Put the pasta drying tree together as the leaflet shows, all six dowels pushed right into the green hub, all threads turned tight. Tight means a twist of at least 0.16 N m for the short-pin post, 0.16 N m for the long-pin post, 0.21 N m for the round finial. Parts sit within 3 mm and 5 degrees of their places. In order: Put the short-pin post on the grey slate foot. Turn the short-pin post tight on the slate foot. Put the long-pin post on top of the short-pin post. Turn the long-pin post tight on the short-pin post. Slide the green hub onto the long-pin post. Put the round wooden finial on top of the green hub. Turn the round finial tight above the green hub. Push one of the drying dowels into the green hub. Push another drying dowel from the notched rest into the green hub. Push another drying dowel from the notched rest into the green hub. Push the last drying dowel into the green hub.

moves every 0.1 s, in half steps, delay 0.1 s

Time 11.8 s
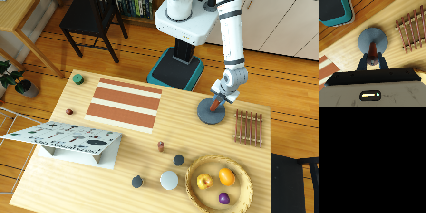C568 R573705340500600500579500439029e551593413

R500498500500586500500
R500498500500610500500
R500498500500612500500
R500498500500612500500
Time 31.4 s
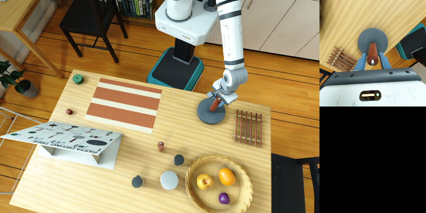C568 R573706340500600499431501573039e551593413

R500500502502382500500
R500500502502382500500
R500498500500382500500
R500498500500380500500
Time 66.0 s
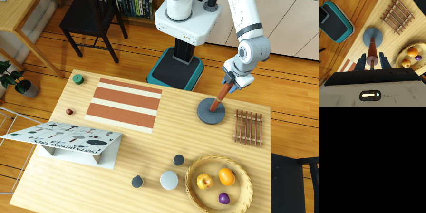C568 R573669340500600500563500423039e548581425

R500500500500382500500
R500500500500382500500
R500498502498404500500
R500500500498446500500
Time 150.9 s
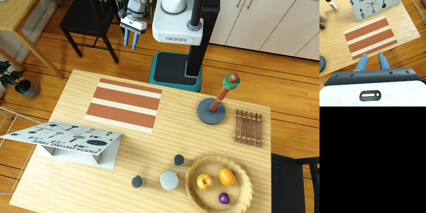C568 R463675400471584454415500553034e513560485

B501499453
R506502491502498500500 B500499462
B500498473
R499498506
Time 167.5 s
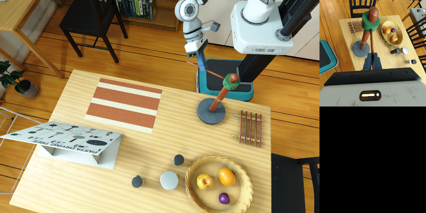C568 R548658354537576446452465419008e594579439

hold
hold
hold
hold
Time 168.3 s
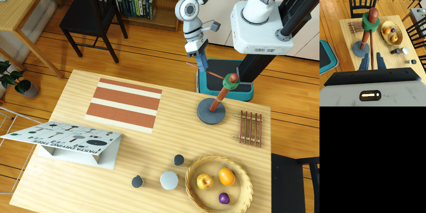C568 R548656354537576446452465419021e595579440

R509438498502504499512
R526448494511516499500
R545470493516528500500
R560490492518534501500
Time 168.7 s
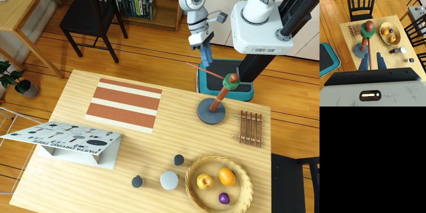C568 R552647353532579447444470423032e602574442

R561498495516538500500
R560502499514538501500
R562502501512538503500
R563500505510540502500
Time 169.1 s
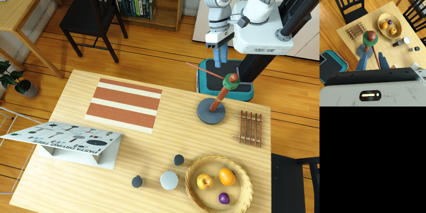C568 R564647353517584448426477437033e615567447

R564500510506540501500
R563500512501540502500
R565502512500540502500
R564506510496540501500
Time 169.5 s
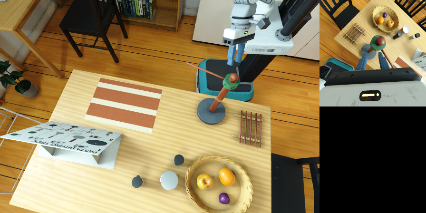C568 R577647355501585447411477460033e627562455

R560512507494540499500
R557522502491538496500
R558534492489538495500
R557554479488536491500
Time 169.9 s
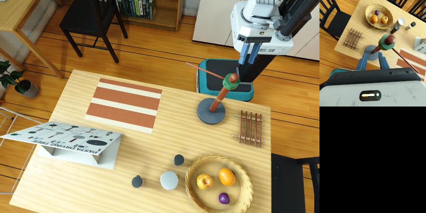C568 R589651355488582444404477487033e634560460

R556570465488534489500
R547586454491528487500
R540594448495522486500
R534600449499516487500
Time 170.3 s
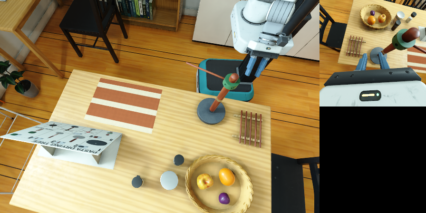C568 R599667346483579441402484507033e633563449

R529602450501512488500
R526604453503510488500
R525606457504510491500
R528608464504508491500
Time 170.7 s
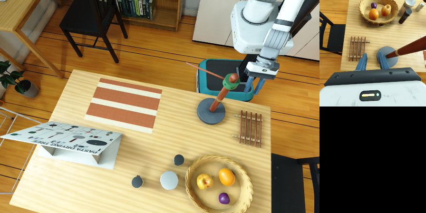C568 R604688337485582444401492515033e630571430

R531608469504508491500
R534608473504508491500
R534608478504506491500
R531602483502506492500
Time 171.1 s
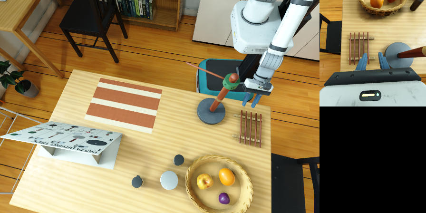C568 R610710331487584448402497520033e629583412

R526592486501504494500
R518574486501504496500
R510558484
R502538484500500498500
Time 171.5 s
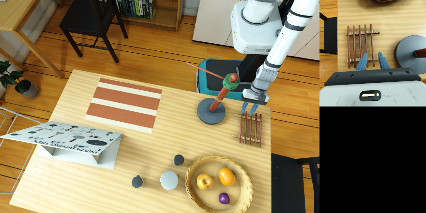C568 R614726328488585449403500523033e629594401

R501524490
R499510496
R500504500
hold
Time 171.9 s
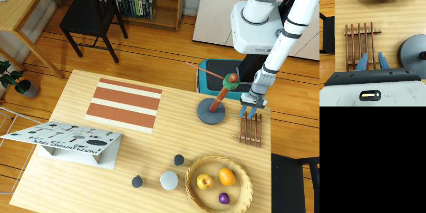C568 R614729327489585449403500523033e628597399

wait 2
R499506496500502500484
R496516491
R494528484
R490534481
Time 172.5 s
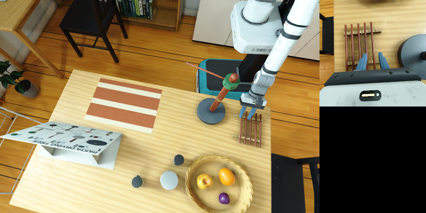C568 R613731325488585449403500523026e628600397

R493536480
R495534480
R498526485
R498518491
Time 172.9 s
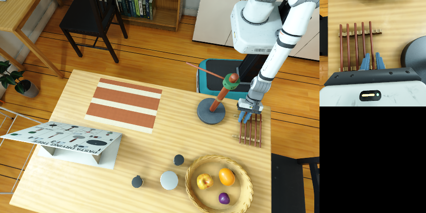C568 R612739321488586450403500523017e626606393

hold
hold
hold
R500500500500500500482
hold
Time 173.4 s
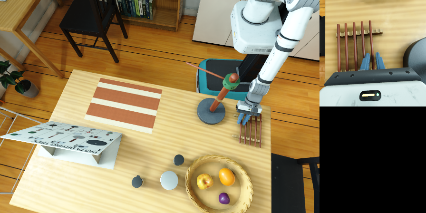C568 R612740321488585449403500523017e626607392

hold
hold
hold
hold
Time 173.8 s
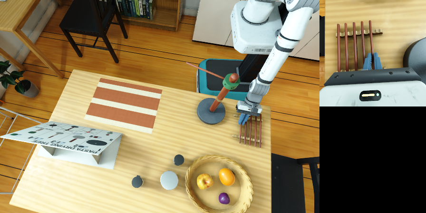C568 R612740321488585449403500523006e626607392

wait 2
R500490500
R500476500
R499454498
R499436496
R497412487498500500500
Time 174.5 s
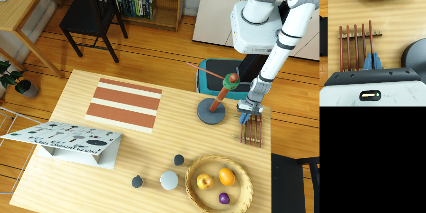C568 R612734320488585449403500523006e627601396

R496398483497500497500
R495388480495500497500
R496386483495500497500
R498386485495500497500
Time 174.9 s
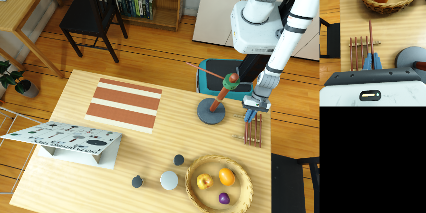C568 R611714317489584447403502524006e628589405

R496386491495502497500
R493386494495504497500
R488384499495506497500
R479386503497510495500
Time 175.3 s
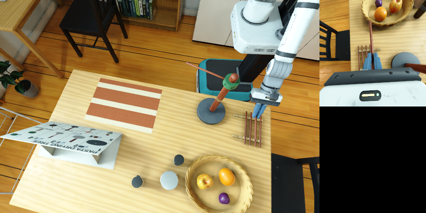C568 R610691315490582444403505525006e630579417

R467390506498516491500
R454398509501526490500
R444406511501532490500
R434420514501536490500
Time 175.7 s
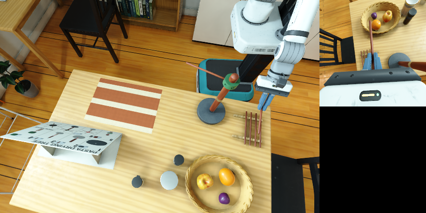C568 R603669317487583445408511538006e630572427

R430432515500538492500
R428444517501540494500
R430452517501540494500
R429458519500538494500
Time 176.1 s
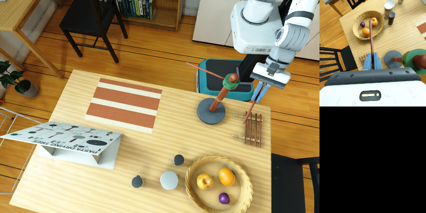C568 R589656320478584450422516560006e628570431

R429462519499538496500
R434468518499536498500
R442474516498532500500
R453480515498526500500
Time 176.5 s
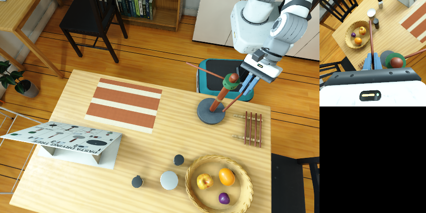C568 R576649324469584456440519578006e625570432

R462484511498522500500
R475490508500514500500
R486494505500508500500
R493496502500504500500
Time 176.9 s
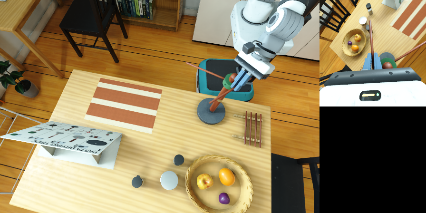C568 R569646326464584459451520585006e624571432

hold
hold
hold
hold
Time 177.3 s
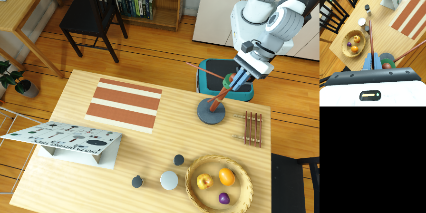C568 R568646326463584460452520585006e624571432

R492500498
R481504493
R460508486
R443514480
R427518478
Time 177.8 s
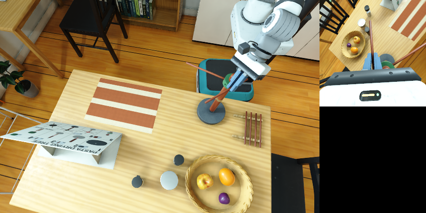C568 R563647325464584460452520585006e620573429

R420522480
R430530491
R448538503
R475538516
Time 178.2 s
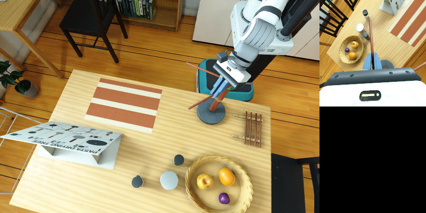C568 R549652322464584460452520585006e613579424

R497534522
R512518519
R513508514
hold
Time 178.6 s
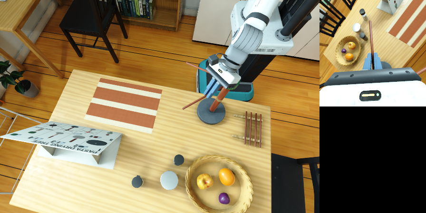C568 R548658325463584460452520585006e613578425

R503500503
hold
hold
hold
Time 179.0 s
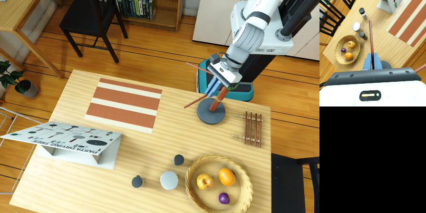C568 R548658326463584460452520585006e613578425

hold
R504500501
R506500501
R508500502
R507500504
